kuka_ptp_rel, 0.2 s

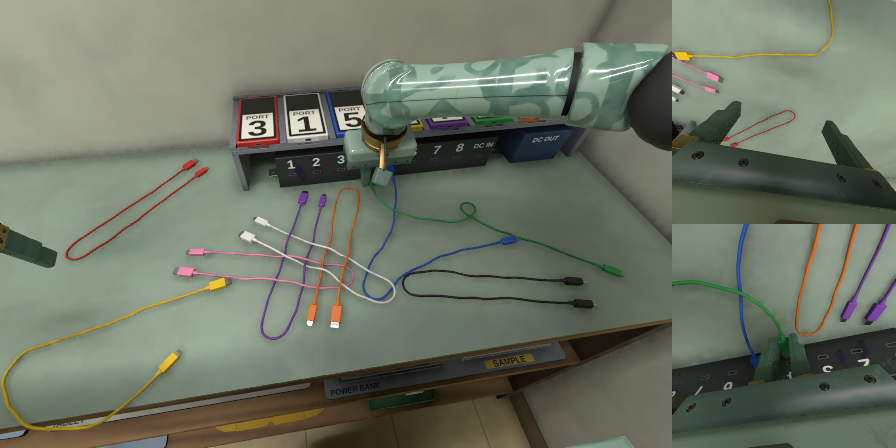R joints 104 28 -108 85 104 -79 83, 603 -146 869, 24 0 -97, -1 100 0, 15. L joints 64 81 -44 129 117 -110 81, 424 365 973, 26 1 -97, 0 100 1, 110. Torso joints 264. Base. Head -9 52. Camera 172 -11 1292, 61 -9 -78, -15 -99 0

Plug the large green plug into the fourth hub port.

R: PTP_REL {A1 -0.17, A2 -0.43, A3 -0.06, A4 -0.68, A5 -0.57, A6 0.22, A7 0.36}
R: GRIP(0.3)
